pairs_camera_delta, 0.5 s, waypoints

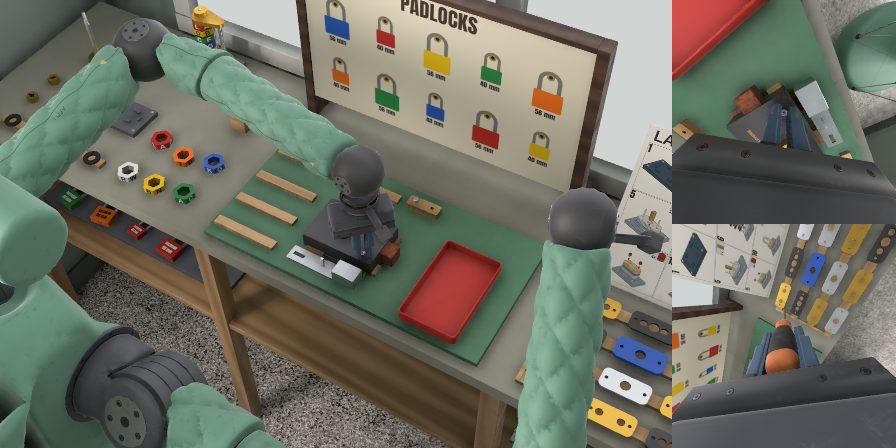R 375 58 1335, 29 29 91, 7 94 -32, 29. L 50 48 1654, 6 65 76, -98 20 -10, 9. Camera 1361, -6 -64 -76

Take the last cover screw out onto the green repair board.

R: position x=+0 y=+0 z=+0 grip=-28 | L: position x=+1 y=-1 z=+1 rotation rx=-0.3 ry=-6.1 rz=-7.2 grip=+15
